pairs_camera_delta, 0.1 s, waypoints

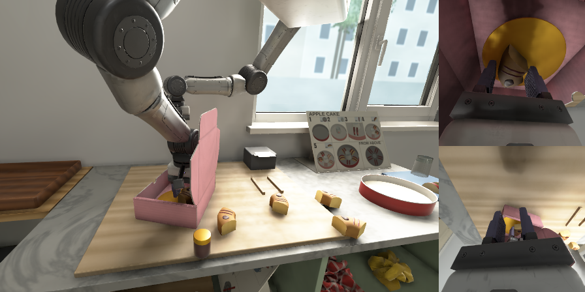R -167 -53 785, -3 96 29, 93 -8 36, 30. L -101 145 629, -2 93 37, -98 -9 18, 55. Base. Camera 378, 3 -96 -29

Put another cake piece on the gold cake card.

R: position x=-1 y=+0 z=-1 rotation rx=+0.3 ry=-0.5 rz=+0.0 | L: position x=-9 y=-29 z=-9 rotation rx=-0.3 ry=-0.4 rz=-0.4 grip=-40 | base forward=+0 left=+0 turn_left=+0.0
